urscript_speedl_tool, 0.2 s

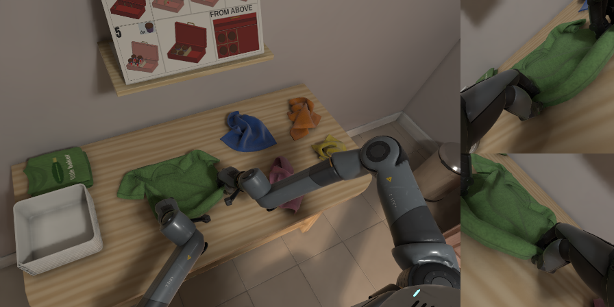R 77 971 532, 0 100 0, -56 0 83, 1, tips 17 42 122, 24 58 124, 6 60 124, -13 55 121. L -97 971 416, -1 100 2, 45 2 -89, 1, tips 18 -42 121, 25 -59 124, 6 -59 123, -13 -55 121. Base. Camera 1757, 8 81 58, 100 -10 0

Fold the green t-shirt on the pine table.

speedl(in_tool([0.000, -0.002, -0.041, 0.00, 0.00, 0.00]), a=5) # right
rq_move(255) # right
set_thumb([0.000, 0.005, -0.004]) # right
set_index([0.000, 0.000, 0.000]) # right
set_middle([0.000, 0.000, 0.000]) # right
set_ring([0.000, 0.000, 0.000]) # right
speedl(in_tool([0.000, -0.006, -0.050, -0.03, -0.03, -0.04]), a=5) # left
rq_move(255) # left
set_thumb([0.000, 0.000, 0.000]) # left
set_index([0.000, 0.000, 0.000]) # left
set_middle([0.000, 0.000, 0.000]) # left
set_ring([0.000, 0.000, 0.000]) # left
set_base([0.000, 0.000, 0.00])
